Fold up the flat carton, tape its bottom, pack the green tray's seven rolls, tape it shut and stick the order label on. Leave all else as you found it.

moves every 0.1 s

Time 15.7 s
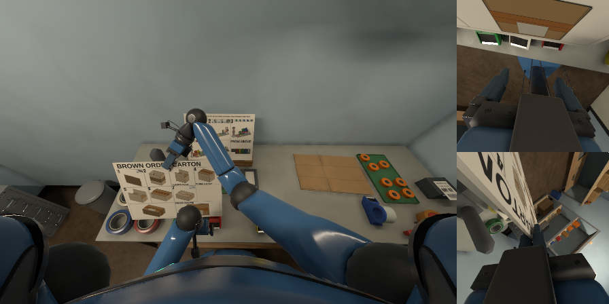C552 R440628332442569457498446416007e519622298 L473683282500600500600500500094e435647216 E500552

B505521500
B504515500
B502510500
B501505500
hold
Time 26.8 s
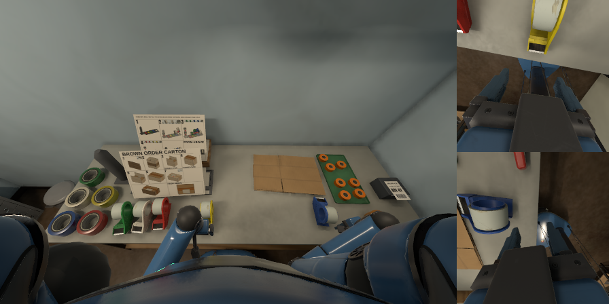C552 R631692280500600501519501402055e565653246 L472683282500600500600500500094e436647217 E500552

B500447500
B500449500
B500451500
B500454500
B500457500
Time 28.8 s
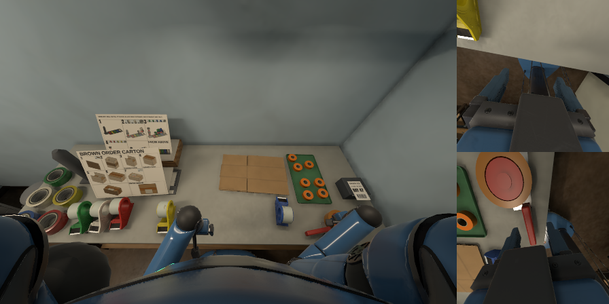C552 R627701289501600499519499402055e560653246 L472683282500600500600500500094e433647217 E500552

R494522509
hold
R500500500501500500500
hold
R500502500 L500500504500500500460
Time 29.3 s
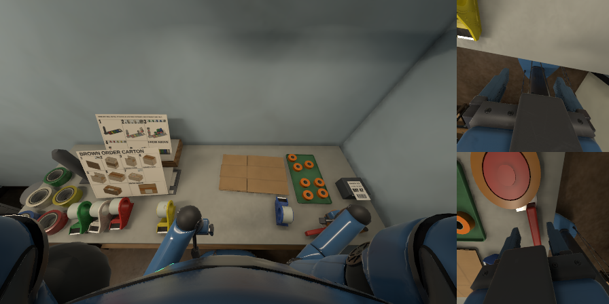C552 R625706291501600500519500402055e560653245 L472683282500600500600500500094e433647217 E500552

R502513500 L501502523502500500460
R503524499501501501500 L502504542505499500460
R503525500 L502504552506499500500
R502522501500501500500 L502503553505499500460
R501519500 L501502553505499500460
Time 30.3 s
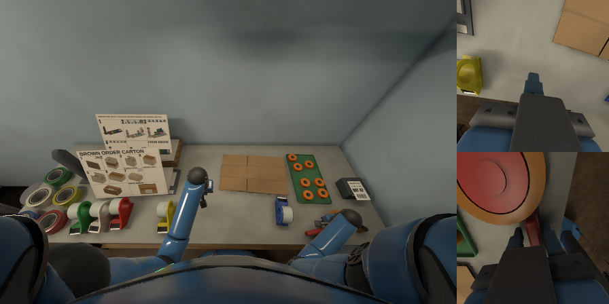C552 R626718292500600501517501401036e561653246 L474686332500599515600500500000e451653251 E500552

R498462526502503497464 L501509551504502500500
R494464533503504496500 L500512550504503500500
R489467538504504496500 L500515549504503500500
R484471541505504496500 L500519546504503500500
R480475541505504497500 L501525540504503500500
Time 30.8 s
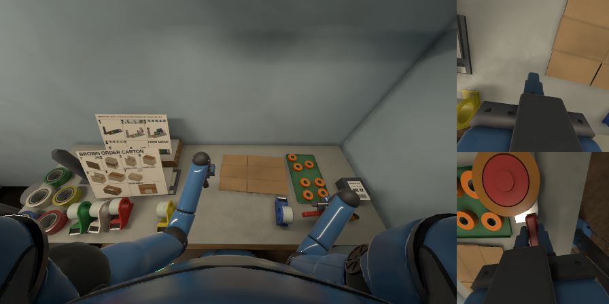C552 R621700310507600506510505401021e563653249 L474694359501598521600500495000e455649270 E500552

R478478538505503497500 L500527533504503500500
R485486523504501498500 L500518518
R495494507
hold
hold
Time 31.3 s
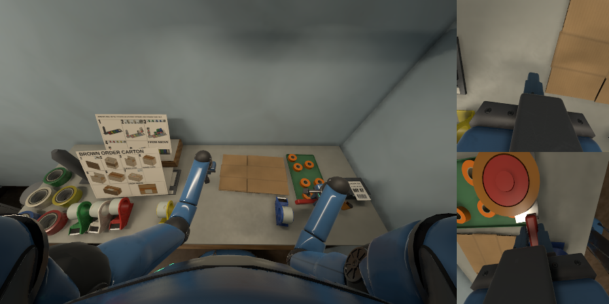C552 R615695321509599510507510401022e563652252 L474701368501597524600500493000e456646276 E500552

R500498499501500498500
L500500500
L500500501
L500500501
L500500500
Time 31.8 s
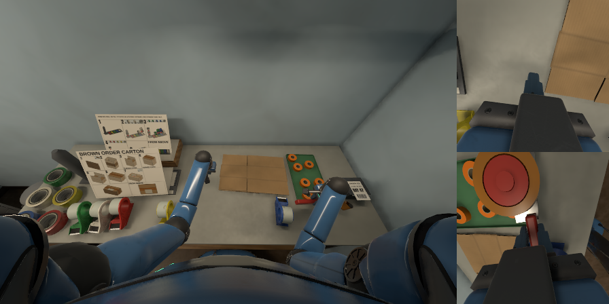C552 R615695321509599511507510401022e563652251 L474701368501597524600500493000e456646276 E500552

hold
hold
R504502489500500496500
R508505480499499494500
R509506476498498494500
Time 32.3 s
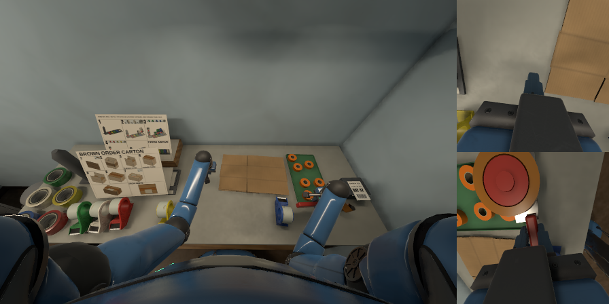C552 R617696317513599510508509401022e561653248 L474701368501597524600500493000e456646276 E500552

R509505476498498494500
R509506476498499494500
R509507476498499494500
R509508478498498494500
R507509480498498495500
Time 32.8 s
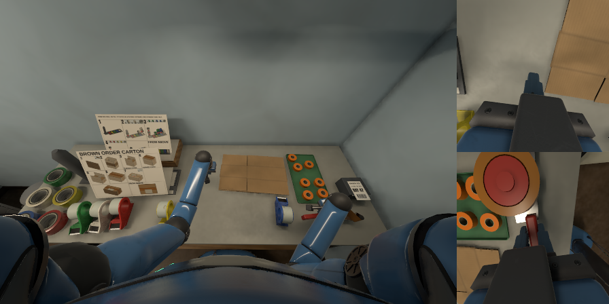C552 R622701304521597506512504401022e555653242 L474701368501597524600500493000e456646276 E500552

R506510482499499496500
R504512484499500497500
R504512487499500497500
R503512489500499497500
R502512491
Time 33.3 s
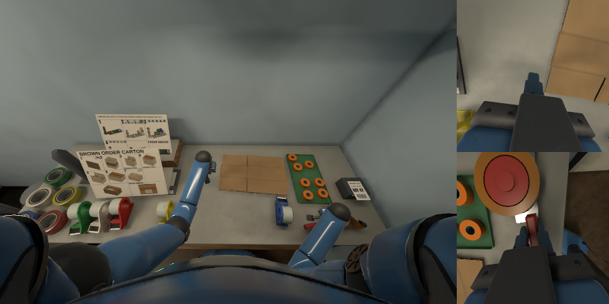C552 R625708296525597504514501401022e551653238 L474701368501597524600500493000e456646276 E500552

R502511493500500498500
R501510495
R501510497500500500533
R500507498
hold
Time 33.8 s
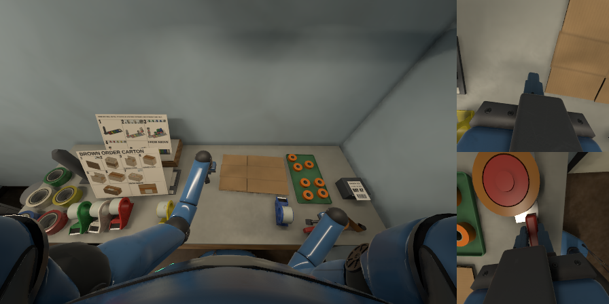C552 R626714294526596504514500401022e551653238 L474701368501597524600500493000e456646276 E500552

hold
hold
hold
hold
hold
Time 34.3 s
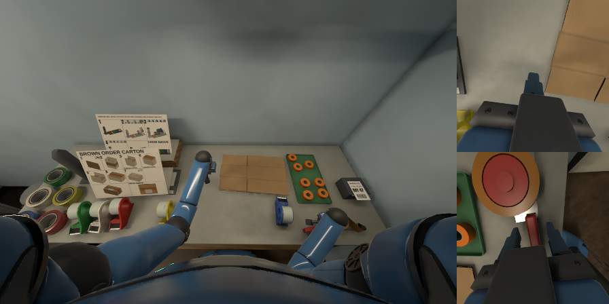C552 R626714294526597504514501401055e551653238 L474701368501597524600500493000e456646276 E500552

R498508500499500507500
R496515500497500514500
R496517501497500517500
R497515501498500517500
R498509500499500510500
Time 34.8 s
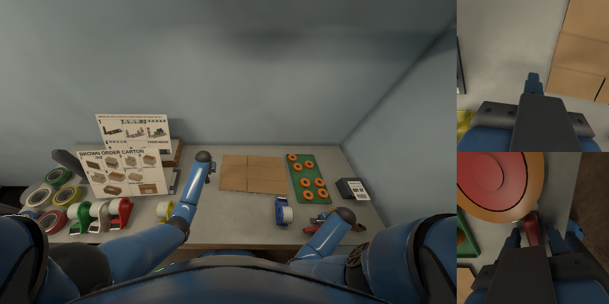C552 R624722294501600500514500401055e559653245 L474701368501597524600500493000e456646276 E500552

R499502500499500503500
hold
R499499499500500500460
R500500499500500500460
R500500500500500500460
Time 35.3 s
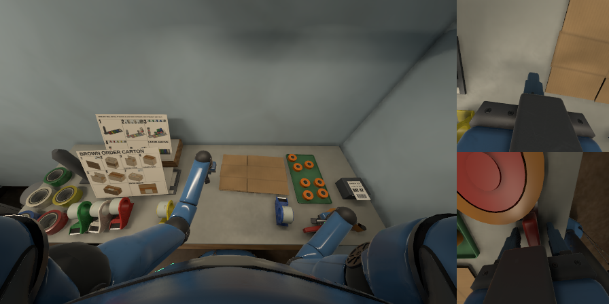C552 R624722294500600500514500401054e561653246 L474701369501597524600500493000e457646276 E500552

hold
R500500500500500500460
R500499500500500500466
hold
hold
R500496501
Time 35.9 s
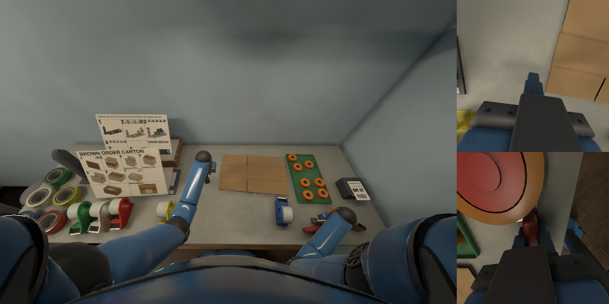C552 R624722294500600500514500401026e560653246 L474701368501597524600500493000e456646276 E500552

R501480508501502499500
R502462518502503497500
R499457528503504495500
R495460535504505494500
R489465539504505494500
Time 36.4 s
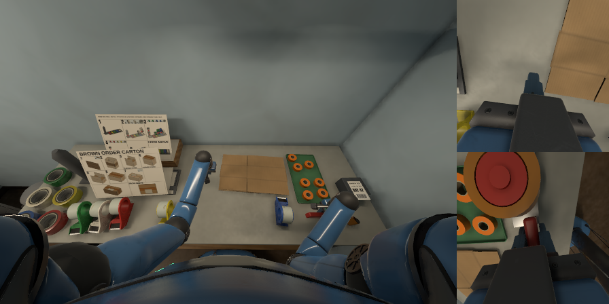C552 R622703307506600503507503400026e562653248 L474701368501597524600500493000e456646276 E500552

R486472539505504494500
R490482525504502496500
R496492508
hold
hold
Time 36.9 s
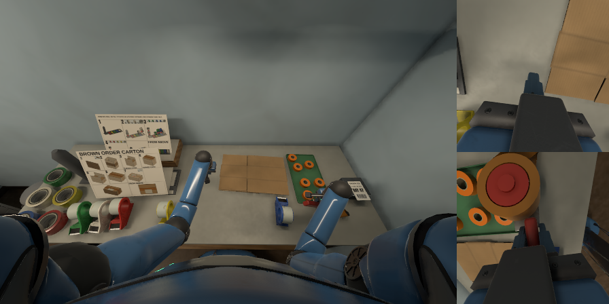C552 R619698316510599506504506400026e563652251 L474701368501597524600500493000e456646276 E500552

hold
hold
R496480504502500498500
R491461507503499498500
R483455510505498498500
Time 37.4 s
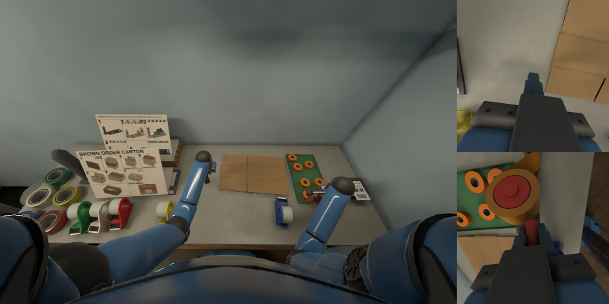C552 R616687318512599509505509401026e563652251 L474701368501597524600500493000e456646276 E500552

R473459512506498499500
R465464513508498500500
R459468513509498500500
R454473512510498501500
R452476512510497502500
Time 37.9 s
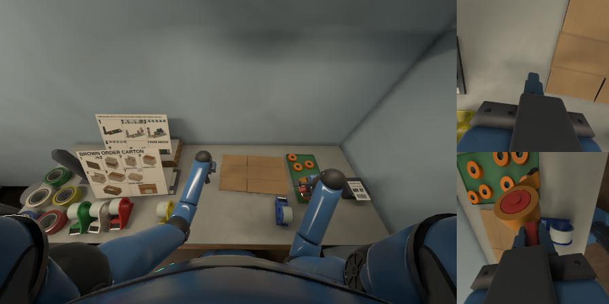C552 R595670325510596525509524403026e559653248 L474701368501597524600500493000e456646276 E500552

R450478510510497503500
R449479509510498505500
R448481507509499506500
R447481505508499507500
R446482503507499509500
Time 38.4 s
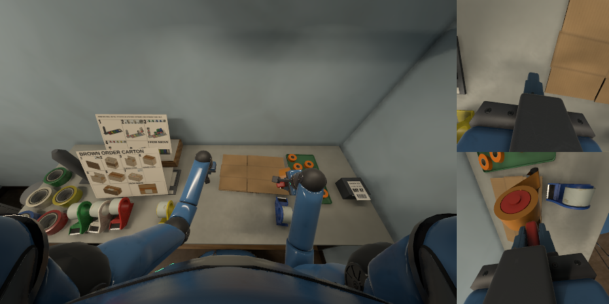C552 R567660329500592540508539408026e557653242 L474701368501597524600500493000e456646276 E500552

R446484502506500510500
R446487498503501511500
R446490494500501511500
R447496488497502512500
R449502482494504512500
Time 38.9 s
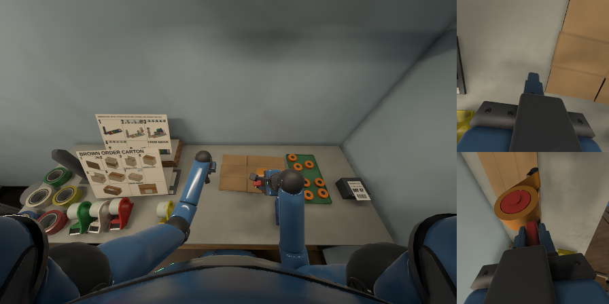C552 R538656325483590539496539408026e557653241 L474701368501597524600500493000e456646276 E500552

R455510474491505511500
R463517468488505510500
R473522462486506508500
R481525458484506505500
R488528455484506504500
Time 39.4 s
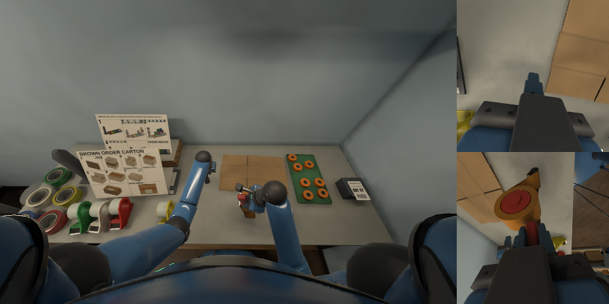C552 R522667306473595517482512402026e560652233 L474701368501597524600500493000e456646276 E500552

R493526457485505503500
R497516472490503501500
hold
R500499499
R500499500
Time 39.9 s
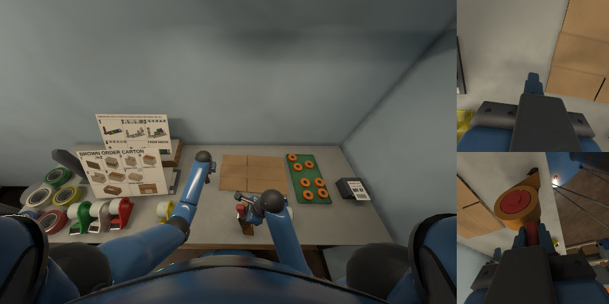C552 R521673297471596507478500403026e564651225 L474701368501597524600500493000e456646276 E500552

R502499499
R512500497500501499500
R522501496499501497500
R526501496499501496500
R524501497500501496500
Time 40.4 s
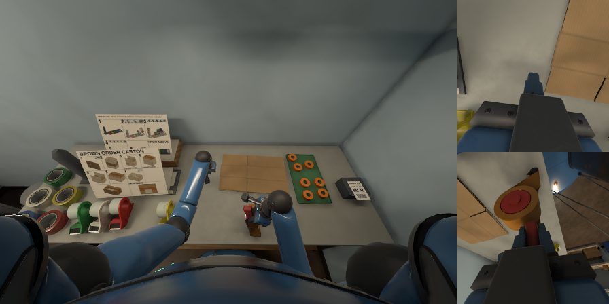C552 R530674296475597506476500403026e563650222 L474701369501597524600500493000e456647276 E500552

R515502498
R503503501500500499500
R490504504
R479505505
R474507506500500499500
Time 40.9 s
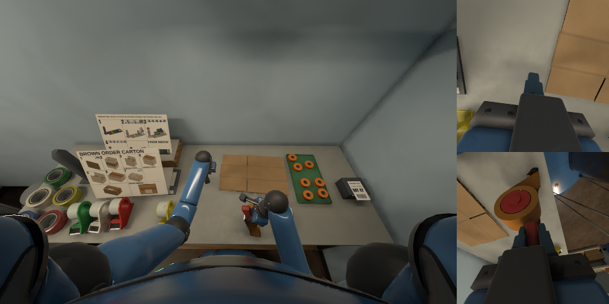C552 R526677297477597506476500403026e563650223 L474701368501597524600500493000e456646276 E500552

R472510507500500499500
R472513507500500498500
R472516506500500497500
R473519506499500497500
R474522505499500496500
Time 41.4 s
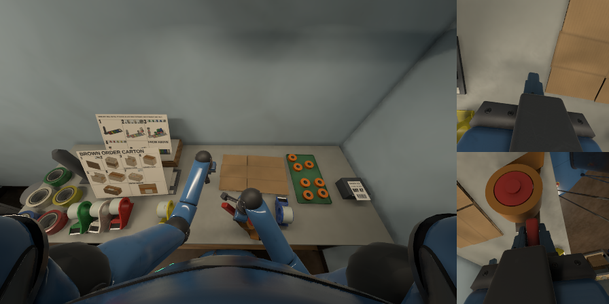C552 R511685301484599503476500403026e563652234 L474701369501597524600500493000e457646276 E500552

R475525506500500497500
R477527506500500498500
R480527505500501498500
R482526504500501498500
R483525504500500499500
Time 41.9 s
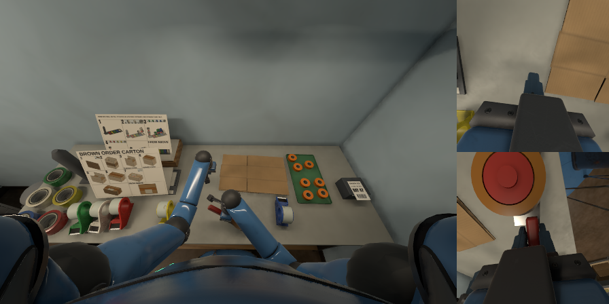C552 R499699304492600501476499403026e557653243 L474701368501597524600500493000e456646276 E500552

R485525504501500499500
R488525503501500498500
R490525502500500498500
R492523502500500499500
R494521502501500499500
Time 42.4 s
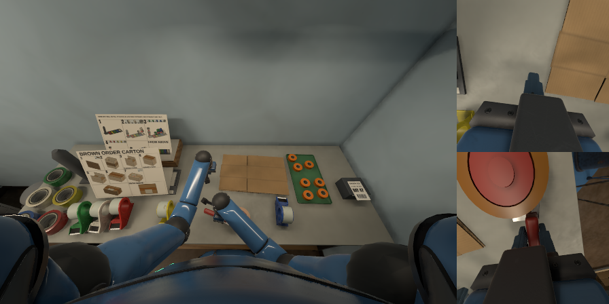C552 R493712305497600500476499403026e552653248 L474701368501597524600500493000e456646276 E500552

R496519501501500499500
R497517501
R497516501500500499500
R497515501500500499534
R499511500
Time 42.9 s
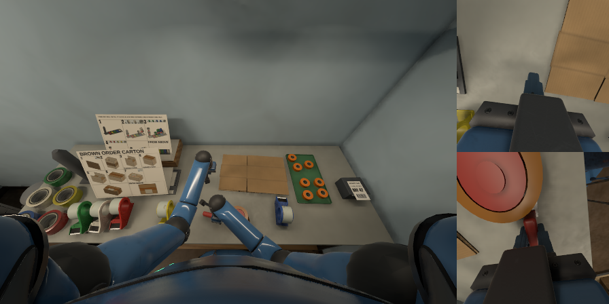C552 R491719307500600500476500403022e548652252 L474701369501597524600500493000e456647277 E500552

hold
hold
hold
hold
R500497499
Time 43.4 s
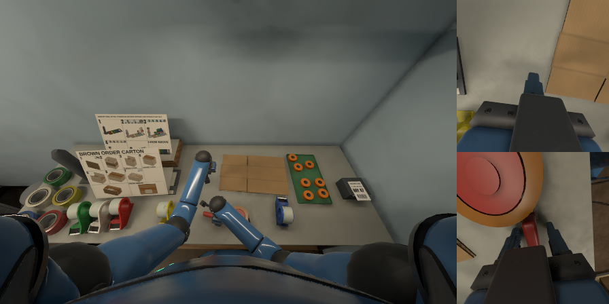C552 R491722305499600500476500403055e549652250 L475702368501597524600500493000e457646276 E500552

R501484498
R501471499
R500466500
R500469500500500499500
R500481500
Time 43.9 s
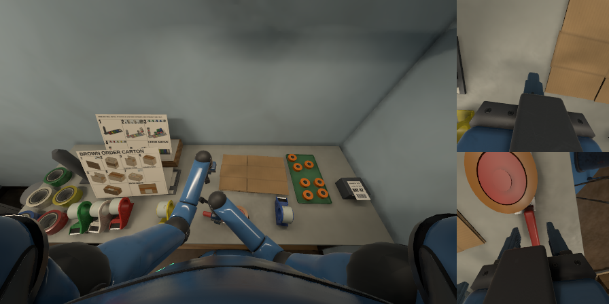C552 R491708306499600500476500403055e550652250 L474701369501597524600500493000e456646276 E500552

hold
R499499500
hold
hold
hold
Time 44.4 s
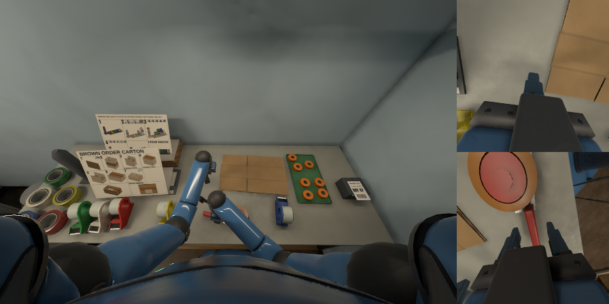C552 R491707306499600500476500403055e549652251 L474701369501597524600500493000e456646276 E500552

B501495500
B503484500
B506469501
B508457502
B509450502
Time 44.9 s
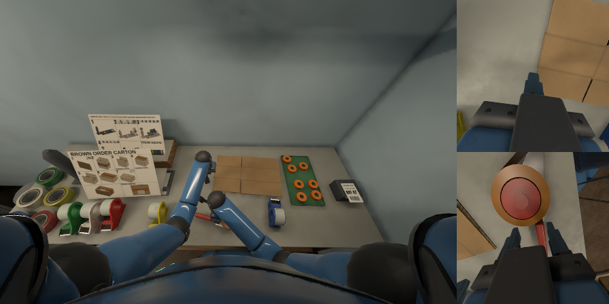C552 R492707306500600500476500403055e548652250 L475701369502597524600500493000e455647276 E500552

B509450501
B508457501
B505470501
B502486501
hold
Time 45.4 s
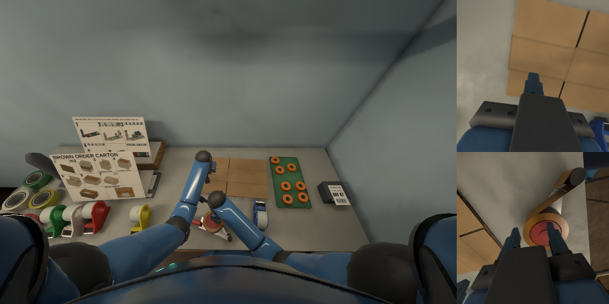C552 R490707305499600500476500403055e547652250 L473701368501597524600501493000e454646276 E500552

hold
hold
hold
hold
hold
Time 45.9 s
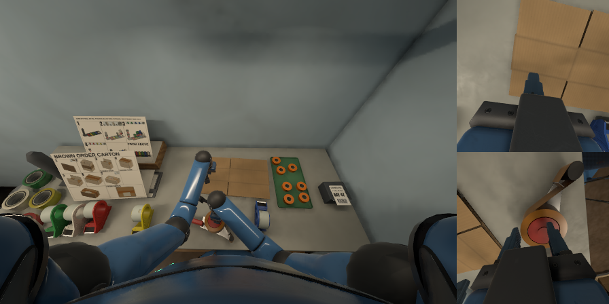C552 R491707305499600500476500403055e548652250 L474701368501597524600501493000e455646276 E500552

hold
hold
hold
R503488506501495499460
R510477513501490499460
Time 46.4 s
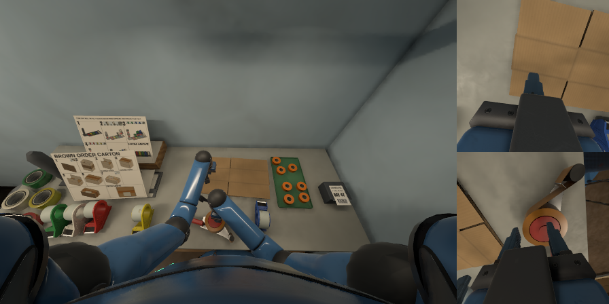C552 R493703308500600501481501402055e550652251 L475701369502597524600500493000e457647276 E500552

R516476519501486499460
R519481522502483498500 L501500502
R519484523502482497460 L500503513
R519487523502483497473 L498507524
R519489524502483498500 L498515523500501500500
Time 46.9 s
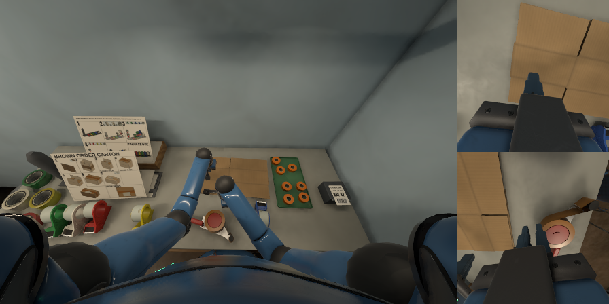C552 R502694320502600505513504401010e548652255 L474704376501597524600500492000e457644282 E500552

R521490525502482497500 L499521515
R524491525502482497500 L500514507
R525492524502482497500 L500504502
R526494526502482497500
R526495527502482497500
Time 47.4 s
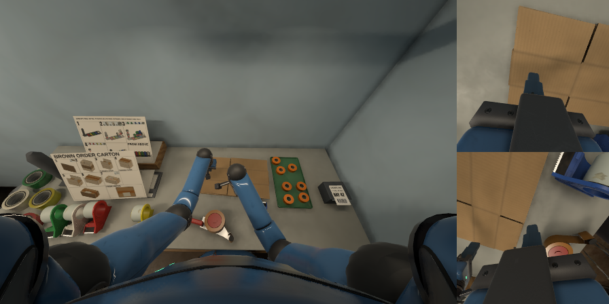C552 R515690334505599509546506411000e548651259 L474709378501597524600501492000e457642286 E500552

R527498528502482497500 L500499499500500499500
R527500530503482497500 L500500500
R527502530503482498500
R527504529502482498500
R526505527502482498500
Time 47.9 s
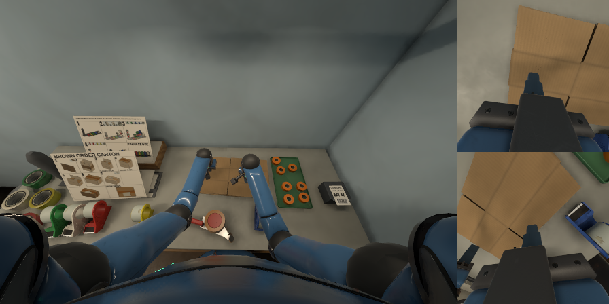C552 R530691350505599515573507432000e550650265 L474709378502597524600500492000e457642286 E500552

R524507525503482497500
R523508524503482497500
R522509523502482497500
R521511521502482497500
R521512520502482497500
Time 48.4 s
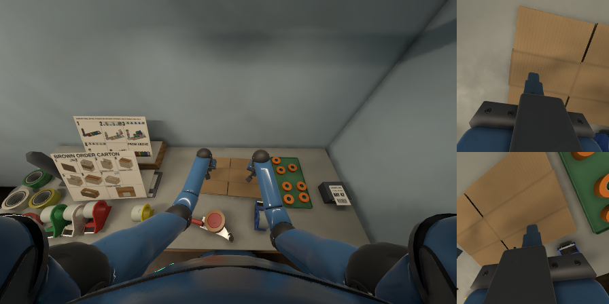C552 R543696363503598520592505462000e552648272 L474709378502597524600500492000e457642286 E500552

R521515519502483497500
R521518518502483497500
R520524515502483497500
R517528512502485497500
R510519507502492498500
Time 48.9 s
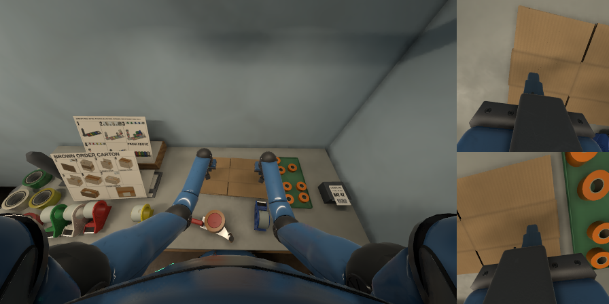C552 R553709371502597524600500491000e555646277 L474709378502597524600500492000e457642286 E500552

hold
R500500499500500500500
hold
hold
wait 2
L501499500
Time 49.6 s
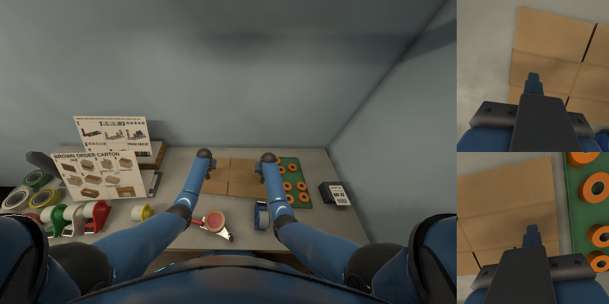C552 R554709371502597524600500491000e555646278 L474709378502597524600500492000e457642286 E500552

hold
hold
hold
R501511500 L500512500
R502522500 L501523501
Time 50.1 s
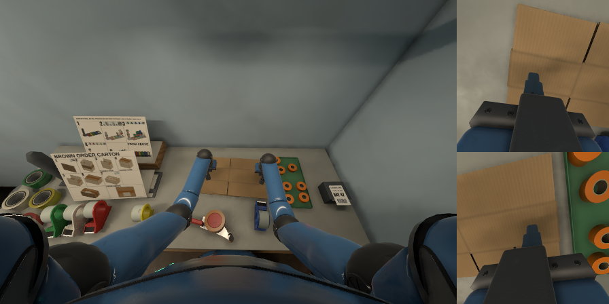C552 R554712371502597524600500491000e556646278 L474712378502597524600500492000e458642287 E500552

R502524501501499500500 L501525500500500501500
R501520501 L501520500
R501515500500500500500 L500516500
R499511501500500500500 L498511500
R490506506500498500500 L490506499500498500500
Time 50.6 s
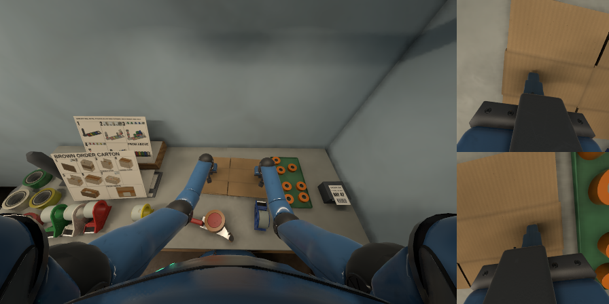C552 R554720373502597525600500492000e556645281 L474721379502597525600500492000e458640291 E500552

R480506512500495500500 L480505499500495500500
R475506516500494500500 L475506500499494500500
R474506517499494500500 L474506501499494500500
R474507516499494500500 L474505501499494500500
R476505514499495501500 L475503499499495500500
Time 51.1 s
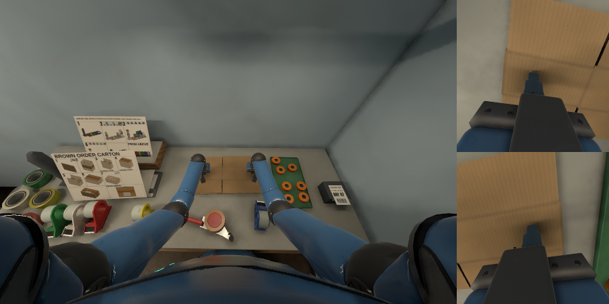C552 R542720381500597525600499503000e552640290 L462721379500597524600500503000e454641289 E500552

R489496509499497501500 L481493499499497501500
R504485505498499500500 L485482500498498501500
R517477503498500500500 L482476501497499501500
R526479501498500500500 L474479499496500500500
R533488500497500499500 L468487497496500500500
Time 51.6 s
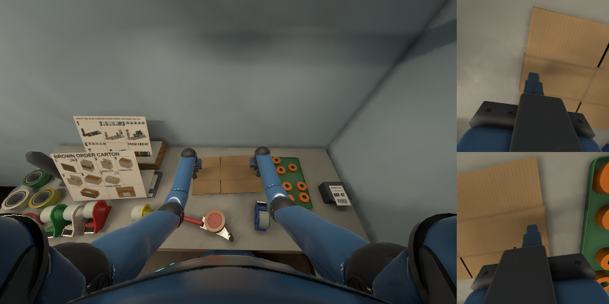C552 R548712383499598521600500505000e553639292 L450712378499598519600500505000e450641287 E500552

R534497501496500499500 L466497497496500500500
R528509501495500500500 L471511497496500500500
R520517501496500501500 L478519499497500500500
R511513500497500500500 L488514500498500500500
hold
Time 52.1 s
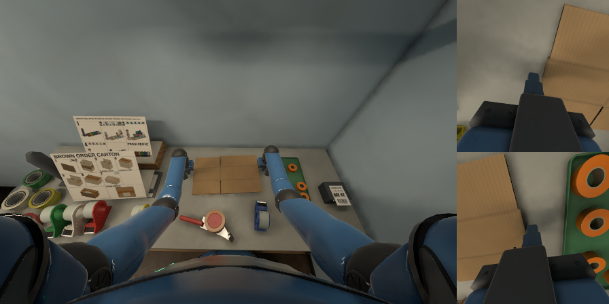C552 R560717382499599514600500505000e558635297 L438717377499599514600500505000e445639291 E500552

hold
R500499498
hold
hold
hold
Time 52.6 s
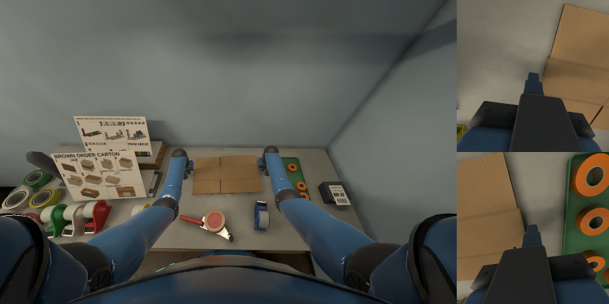C552 R560717383499599514600500505000e558635298 L438717377499599514600501505000e445639292 E500552

hold
hold
hold
hold
R501507499 L502506498
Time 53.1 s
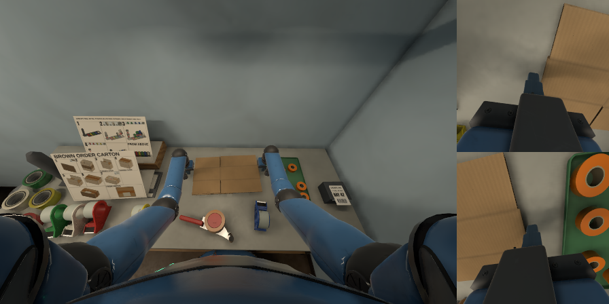C552 R560717383499599514600500505000e558635298 L438717377499599514600501505000e445639292 E500552

R501513499500499500500 L504513497500500499500
R500514500 L504514498
R499512500 L503511499
R495507499 L506507499
R491499499 L509503500
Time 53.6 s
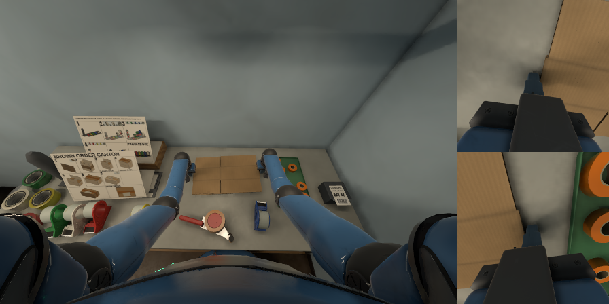C552 R559723382499599514600500506000e558632301 L441723376500599514600500505000e446638292 E500552

R491493499 L508499500
R493488499 L505499499
R495481499
R493475499500500501500
R489470500 L501500500
